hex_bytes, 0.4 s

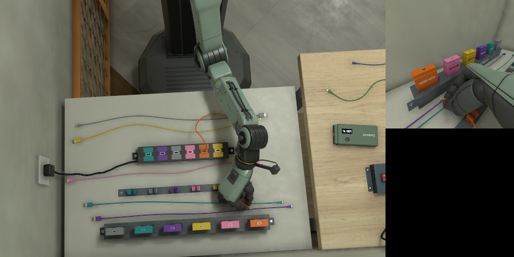R 173 1399 30, 35 82 -45, -79 1 -61, 0, tips 19 44 148, 23 62 150, 8 54 76, -17 61 113. Base. Camera 2269, 0 98 20, 100 0 0

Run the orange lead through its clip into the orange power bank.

88271C8397DA827825FFF800800800800800800800800800800800800800800800
